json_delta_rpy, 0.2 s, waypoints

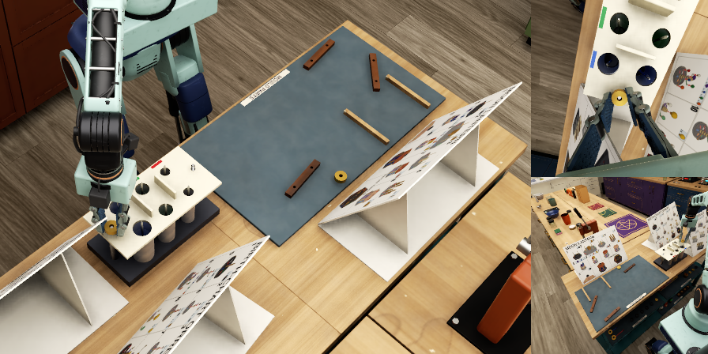R 501 -389 143, 0 0 -100, 76 66 0, 25. Base. Camera 1296 -801 1539, -41 42 -81, 62 78 9

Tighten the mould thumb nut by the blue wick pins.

{"arm": {"position": {"x": 0.0, "y": -0.1, "z": 0.1}, "rotation": {"roll": 0.0, "pitch": 0.0, "yaw": -16.4}, "grip": 0.15}, "base": {"forward": -0.1, "left": -0.1, "turn_left": 0.0}}
